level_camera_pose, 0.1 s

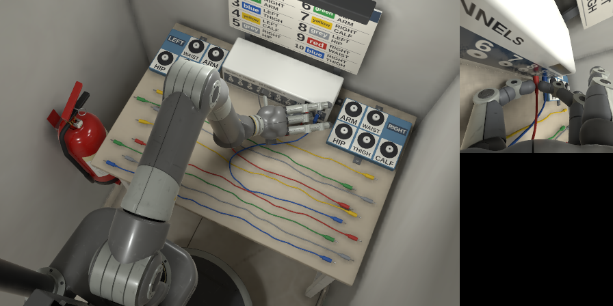R 187 1421 669, 82 44 35, 56 -76 -35, 4, tips 0 -14 158, 30 108 170, 0 13 161, -30 94 177. Base. Camera 1470, -3 93 36, 100 3 0
R547855417582544535556424465004t500500500i500500500m500500500r500500500 B500500500

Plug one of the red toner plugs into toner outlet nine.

R547855417582544536555424465005t500498500m500501500
